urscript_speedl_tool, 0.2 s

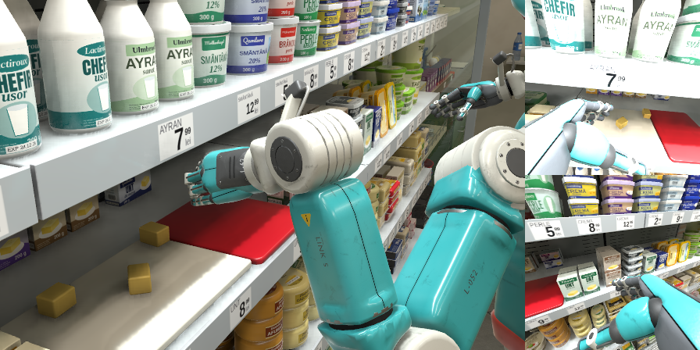R 324 230 960, -78 57 -26, -31 1 95, 63, tips 10 -8 81, 14 69 82, 3 70 83, -8 70 80, -19 69 68. L -31 201 551, 5 53 84, 100 -2 -5, 63, tips 10 8 81, 14 -69 82, 3 -70 83, -8 -70 80, -19 -69 68. Camera 421, 0 34 94, 100 0 0

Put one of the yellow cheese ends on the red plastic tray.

speedl(in_tool([-0.085, 0.001, 0.054, 0.00, 0.00, 0.00]), a=5) # right
rq_move(0) # right
set_thumb([0.000, 0.000, 0.000]) # right
set_index([0.000, 0.000, 0.000]) # right
set_middle([0.000, 0.000, 0.000]) # right
set_ring([0.000, 0.000, 0.000]) # right
set_little([0.000, 0.000, 0.000]) # right
speedl(in_tool([-0.082, -0.004, 0.052, 0.00, 0.00, 0.00]), a=5) # left
rq_move(0) # left
set_thumb([0.000, 0.000, 0.000]) # left
set_index([0.000, 0.000, 0.000]) # left
set_middle([0.000, 0.000, 0.000]) # left
set_ring([0.000, 0.000, 0.000]) # left
set_little([0.000, 0.000, 0.000]) # left
